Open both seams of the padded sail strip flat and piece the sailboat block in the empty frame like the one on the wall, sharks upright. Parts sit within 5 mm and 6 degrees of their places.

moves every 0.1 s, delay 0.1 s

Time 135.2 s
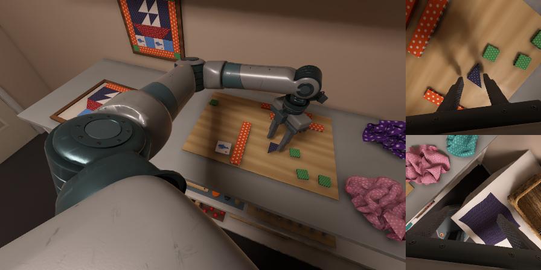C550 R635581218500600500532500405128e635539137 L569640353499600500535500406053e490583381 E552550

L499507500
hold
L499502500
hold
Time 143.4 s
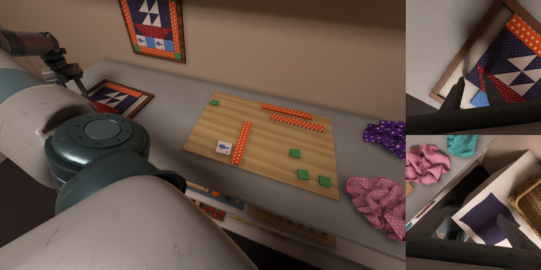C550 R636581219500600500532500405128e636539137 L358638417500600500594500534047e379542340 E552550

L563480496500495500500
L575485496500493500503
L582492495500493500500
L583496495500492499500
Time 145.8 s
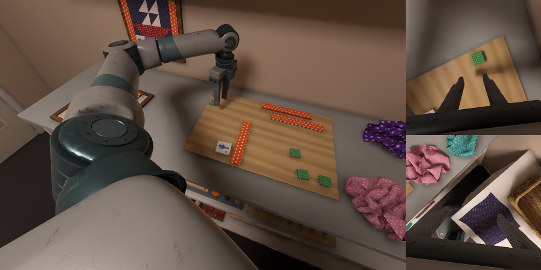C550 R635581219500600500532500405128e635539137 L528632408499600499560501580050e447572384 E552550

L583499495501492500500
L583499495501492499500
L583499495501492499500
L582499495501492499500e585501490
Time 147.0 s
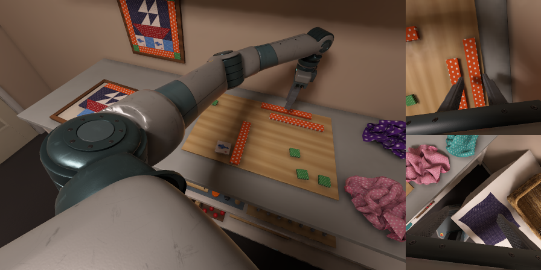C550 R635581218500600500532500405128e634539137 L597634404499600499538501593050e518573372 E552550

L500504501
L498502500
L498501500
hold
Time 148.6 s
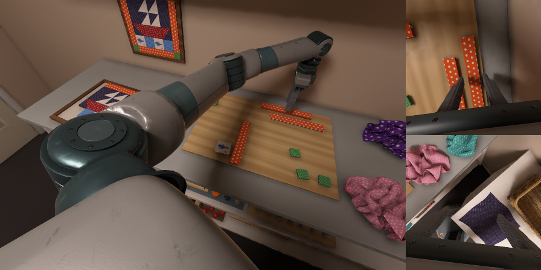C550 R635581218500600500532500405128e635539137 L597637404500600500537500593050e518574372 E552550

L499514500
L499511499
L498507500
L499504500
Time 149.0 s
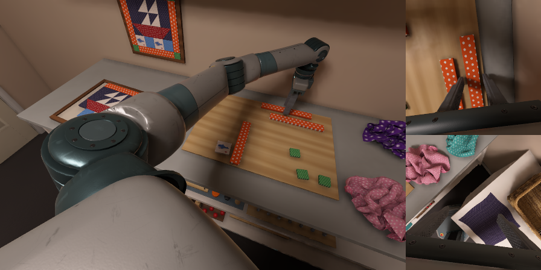C550 R635581218500600500532500405128e635539137 L597642404500600500537500593050e518577371 E552550

hold
L499500499
hold
L498499499500500500480
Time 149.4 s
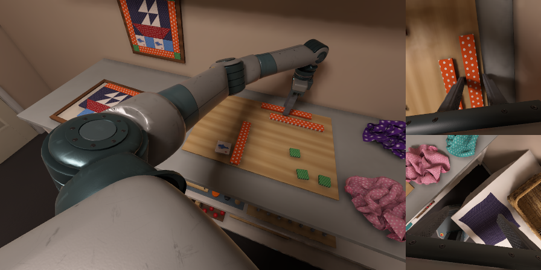C550 R635581218500600500532500405128e635539137 L597643404500600500537500593050e518577371 E552550

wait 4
L499499500500500500492
hold
hold
hold
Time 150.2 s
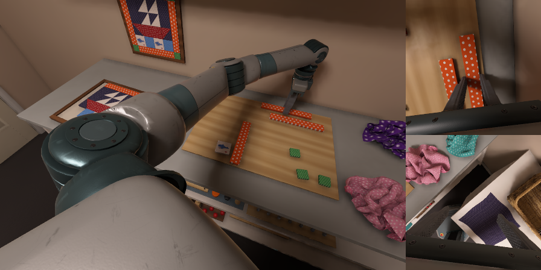C550 R635581218500600500532500405128e635539137 L597642404499600500537501593035e518577371 E552550

L497490499
L493481499
L477474499500503500500e475492514
L458474499500507500500e455495522
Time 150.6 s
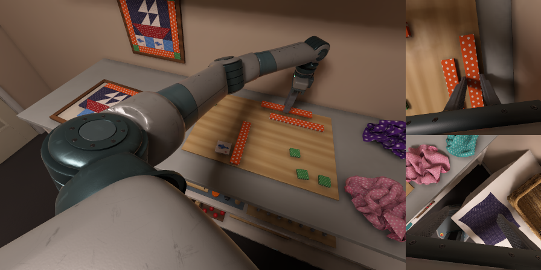C550 R635581218500600500532500405128e634539137 L594638404499600500537500593035e515576373 E552550

L438479499500513500500e435500527
L426485499499517500500e425503525
L418492498498520500500e419504521
L415496497498521500500e417501516
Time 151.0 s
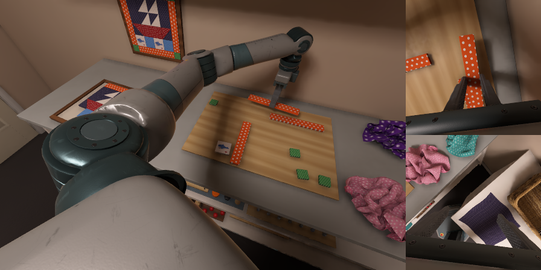C550 R635581218500600500532500405128e635539137 L576632404500600501551499586035e497576380 E552550

L413499497499522501500
L413499497499521501500
L412499497499521501500
L413499498499521501500
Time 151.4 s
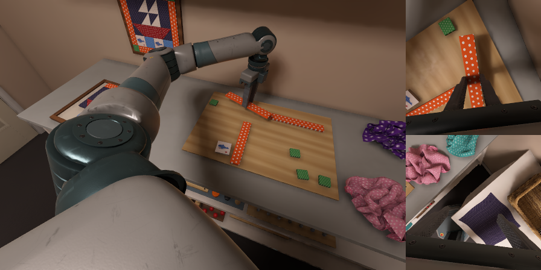C550 R635581218500600500532500405128e635539137 L546632403500600501571499571035e467576385 E552550

L413499498499522501500
L413499498499522501500
L413499497499521500500
L413499497499521500500
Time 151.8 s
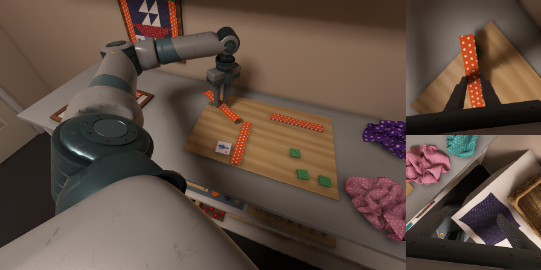C550 R635581218500600500532500405128e635539137 L517632403500600501587500550035e438570382 E552550

L414498497499521500500
L414498497499521501500
L415498497500521500500
L414498498500521500500e445452459
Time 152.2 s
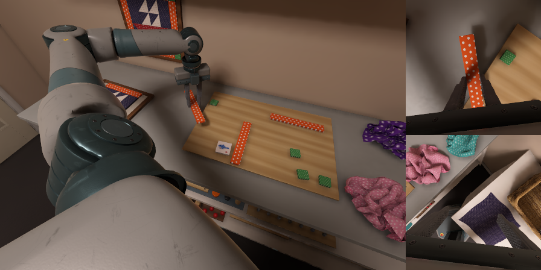C550 R635581219500600500532500405128e635539137 L483632403500600500597500524035e406552368 E552550

L414498497500521500500
L414498498500521500500
L415499497500521501500
L415498497500521501500
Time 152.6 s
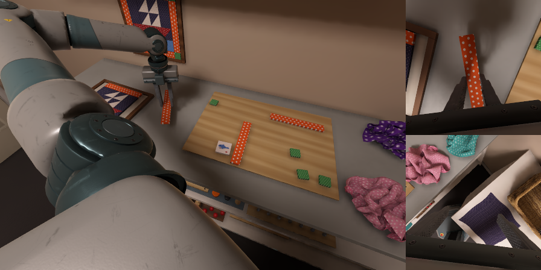C550 R635581219500600500532500405128e636539137 L457632402500600500600500502035e393539357 E552550

L416498497500521501500e473471459
L417499498500521500500e476480462
L426501498500521500500e480488468
L437504498500521501500
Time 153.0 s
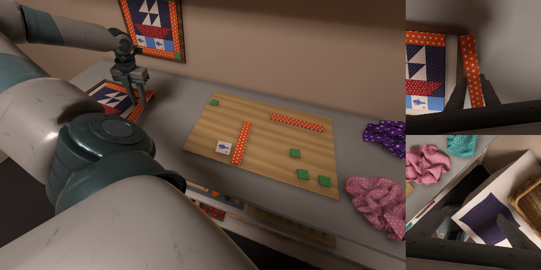C550 R635581219500600500532500405128e636539138 L428632402500600500597500477035e383528342 E552550

L455507498500517501500
L470509498500513501500
L485508499
L494506499
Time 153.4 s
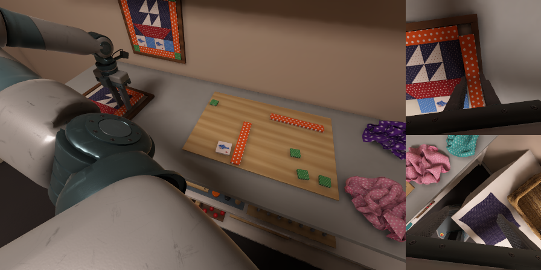C550 R635581219500600500532500405128e636539138 L413635402500600499591500457035e379527335 E552550

L498504499
hold
L500500499
hold
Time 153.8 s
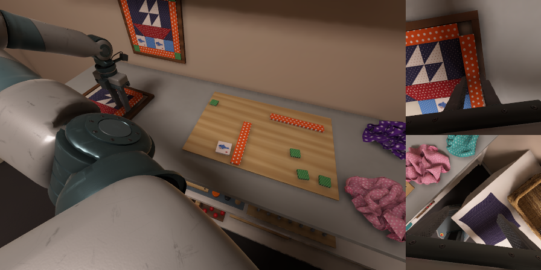C550 R635581219500600500532500405128e636539138 L412637401500600500590500457035e379527336 E552550

hold
L500499499
hold
L501499499
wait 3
L500503499
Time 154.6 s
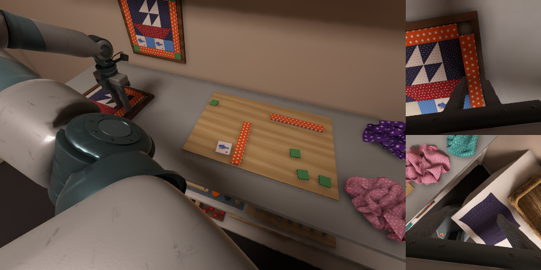C550 R635581219500600500532500405128e636539138 L413637401500600500590500457035e379527336 E552550

L500507499
L499510500
L498509500
L497507500
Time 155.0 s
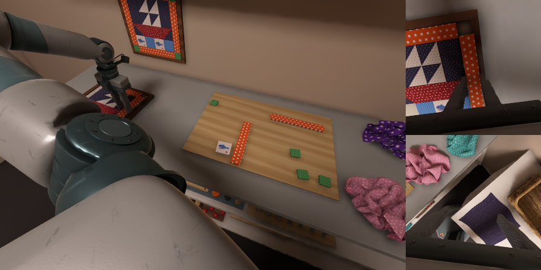C550 R635581219500600500532500405128e636539138 L413640402500600499590500457035e380528337 E552550

L497504500
L498503500
L499502499
L500502499
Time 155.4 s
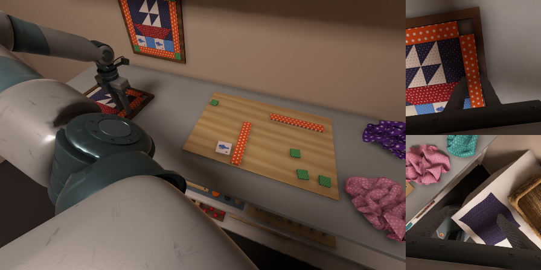C550 R635581219500600500532500405128e636539138 L412641402500600500590500457035e380529338 E552550

L500501499500500500510
L500500499500500500509
hold
hold
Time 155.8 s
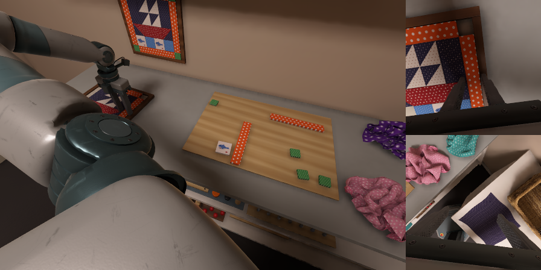C550 R635581219500600500532500405128e636539138 L412642402500600499590500457044e380529338 E552550

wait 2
L502491498
L506482496501501500500
L520476491501505500500
L537475485500510500500
L555480478500516500500e503499504
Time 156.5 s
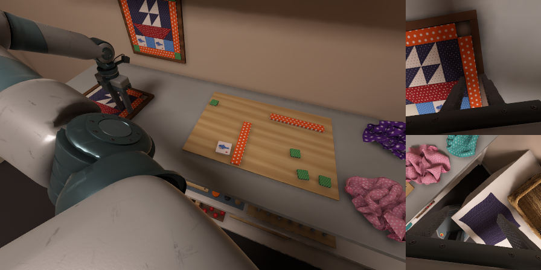C550 R635581219500600500532500405128e636539138 L416637400500600500589500454044e380526336 E552550

L566485474500522500526
L573492471500525500500
L574496469499526500500
L575499467499526499500
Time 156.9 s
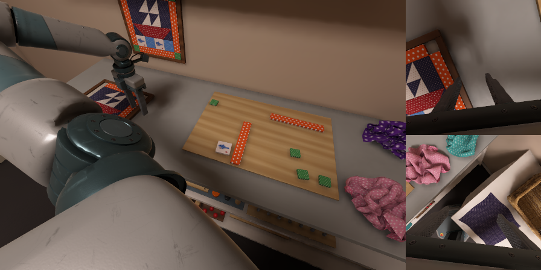C550 R635581219500600500532500405128e636539138 L435632393499600500577501436070e381527339 E552550

L574499467499526499500e522526535
L574499466500526499500e526531538
L574499466500527499500e532538542
L573500464500527499500
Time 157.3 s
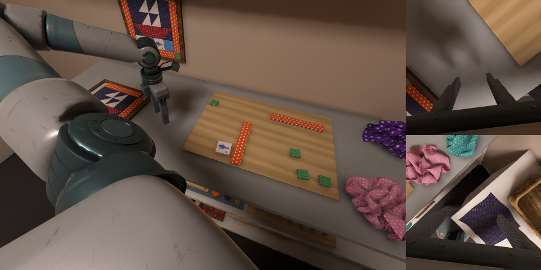C550 R635581219500600500532500405128e636539138 L461632382499600500553501415070e389534351 E552550

L573500464499526499500
L573500463499526500500
L572499463499526500500
L570499463500526499500
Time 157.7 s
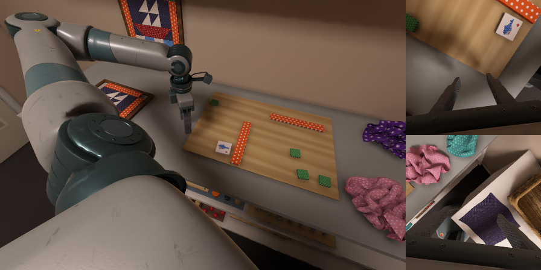C550 R635581219500600500532500405128e636539138 L490632368499600500520500402070e410555371 E552550

L567499464500526499500e574546535
L559501467500526499500e572539527
L550502472500526500500
L536505479500521500500
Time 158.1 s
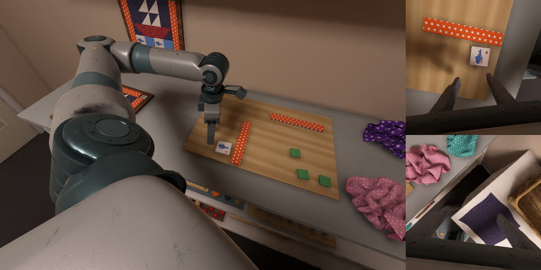C550 R635581219500600500532500405128e635539138 L510632357500600500492500400070e428566379 E552550

L523507486500516500500
L511507492
L504506496
L500504499
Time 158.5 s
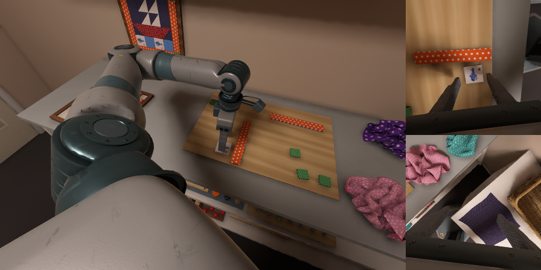C550 R635581219500600500532500405128e635539137 L520634352499600500471500404070e442573383 E552550

hold
L499501500
hold
hold
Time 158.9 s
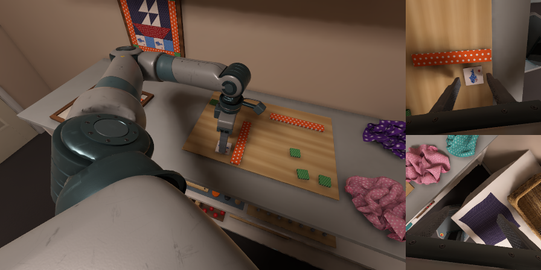C550 R635580219500600500532500405128e635539137 L521635352499600500471500404070e442574382 E552550

hold
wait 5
L499506500
L499513500500501500500
L498516499
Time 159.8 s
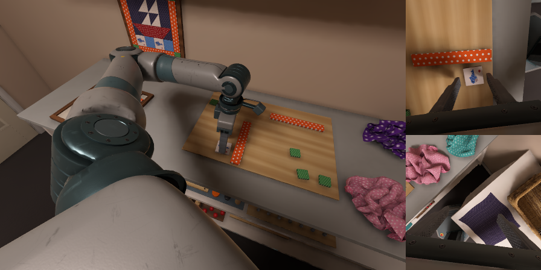C550 R635580219500600500532500405128e635539138 L521637352499600500471500404070e442575382 E552550

L499515499
L499510499
L500507500
hold
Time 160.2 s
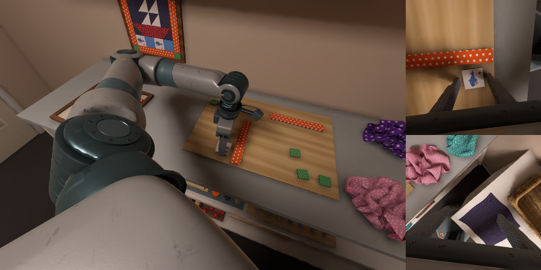C550 R635580219500600500532500405128e635539137 L520641352499600500470500405070e442576382 E552550

L499502500
hold
hold
hold
L499500499500500500480
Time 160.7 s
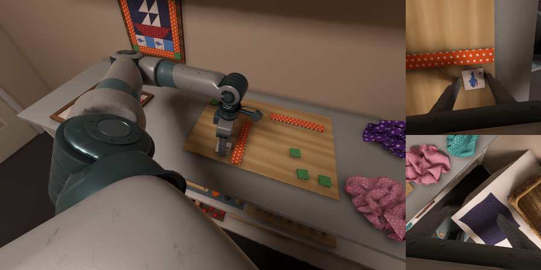C550 R635580219500600500532500405128e635539138 L520642352499600500470500405070e441577382 E552550

hold
hold
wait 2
L500499499500500500492
hold
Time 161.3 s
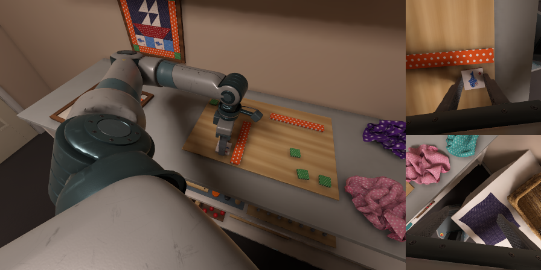C550 R635580219500600500532500405128e635539138 L520642352499600500470500405055e441577382 E552550

hold
L498491501
L495482502
L481475510
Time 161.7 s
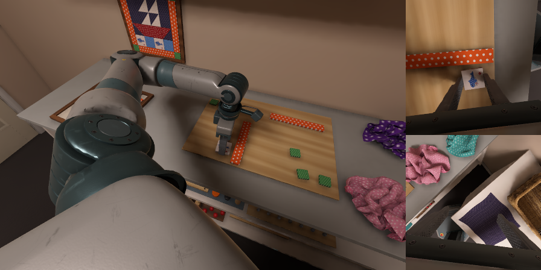C550 R635580219500600500532500405128e635539137 L520641352499600500470500405055e442576382 E552550

L466473519
L448478527500501500500
L437484532
L429491535500502500500
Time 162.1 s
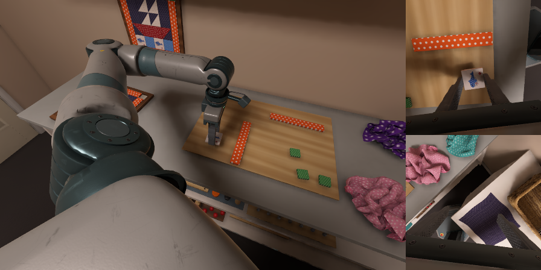C550 R635581219500600500532500405128e635539137 L508633359499600500469500405055e429568380 E552550

L427495536
L426498535500502500500
L425499533
L424499532500502500500e451451452
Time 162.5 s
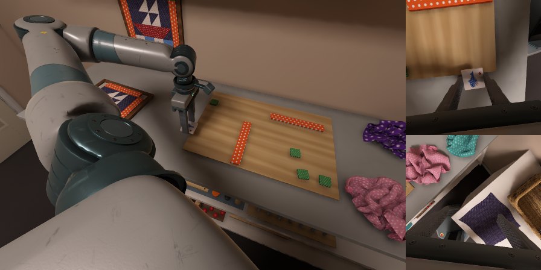C550 R635580219500600500532500405128e636539138 L480632373500600499467499406055e398544362 E552550

L423498531501502500500
L423498529501502500500
L422499528
L421499526500502501500e476475461
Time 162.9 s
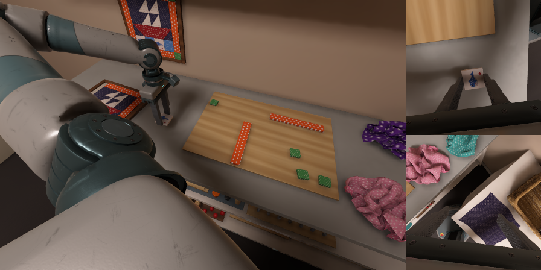C550 R635581219500600500532500405128e636539138 L457632382500600500465500406055e388533350 E552550

L421498525
L421498524501502501500
L420499522501502500500
L420499521501502500500
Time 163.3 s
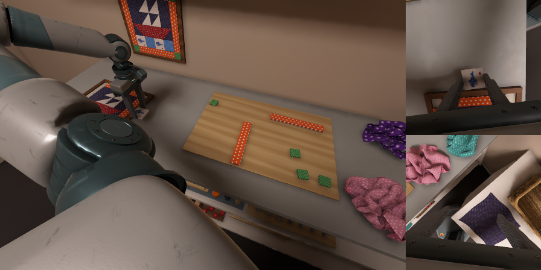C550 R635581219500600500532500405128e636539138 L430632391500600500464499407055e380525337 E552550

L419498519501502500500e488500479
L419498517500502501500e489505482
L419499516500502501500
L419499514500502501500
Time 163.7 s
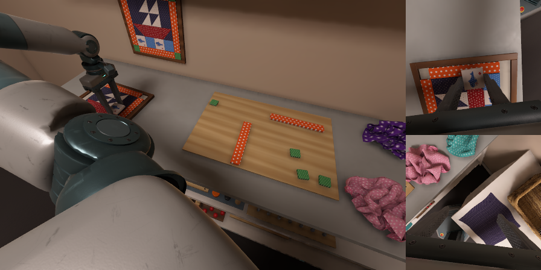C550 R635581219500600500532500405128e636539138 L402632398501600499461500408055e376524329 E552550

L419499513501502501500
L419498512501502501500
L422499510501502501500
L430501508
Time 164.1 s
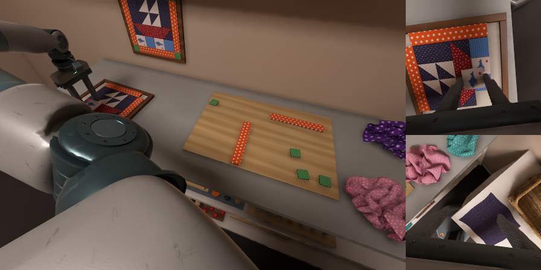C550 R635581219500600500532500405128e636539138 L374631403501600500459500409055e373529326 E552550

L441504506500502501500
L458508504
L473510502
L487509500
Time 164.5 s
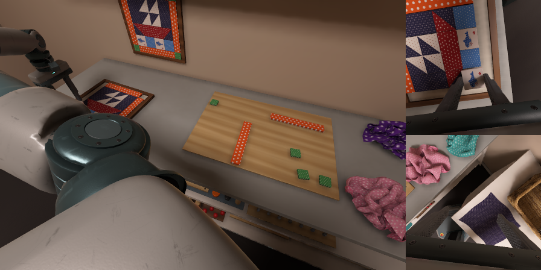C550 R636581219500600500532500405128e636539138 L354634405501600499458500409055e373537328 E552550

L495506499501501501500
L499503499
L500502499
L500501499500500500500
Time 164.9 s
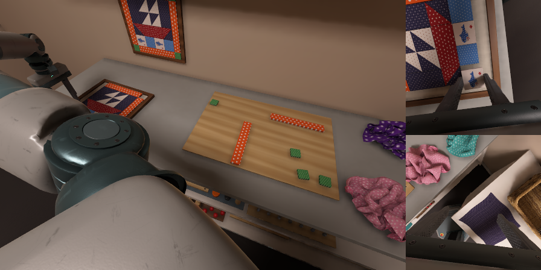C550 R636581219500600500532500405128e636539138 L352636406500600500457500410055e373538329 E552550

hold
L500499499
hold
hold
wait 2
